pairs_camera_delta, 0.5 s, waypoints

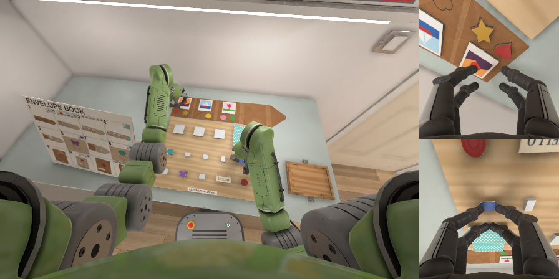R 141 74 705, 3 31 95, -99 -12 7, 18, tips 18 -16 147, 18 18 147, -18 7 144, -18 -7 143. L -173 -206 856, 3 12 99, -90 43 -3, 40, tips 18 28 146, 18 -28 146, -18 -28 146, -18 28 146. Base. Head 0 60. Camera 688, 0 -50 -87

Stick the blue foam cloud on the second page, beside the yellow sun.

R: position x=-2 y=-4 z=-7 rotation rx=-0.1 ry=-0.1 rz=+0.0 grip=-15 thumb thumb_x=+0 thumb_y=+9 thumb_z=-3 index index_x=+0 index_y=-13 index_z=-4 middle middle_x=+0 middle_y=-2 middle_z=-1 ring ring_x=+0 ring_y=+2 ring_z=-1 | L: position x=-1 y=+12 z=+21 rotation rx=+0.4 ry=-0.1 rz=+0.0 grip=-1 thumb thumb_x=+1 thumb_y=+0 thumb_z=+0 index index_x=+0 index_y=+1 index_z=+0 middle middle_x=+0 middle_y=+0 middle_z=+0 ring ring_x=+0 ring_y=+0 ring_z=+0 | base forward=+0 left=+0 turn_left=+0.0 | head pan=+0.0 tilt=-0.1
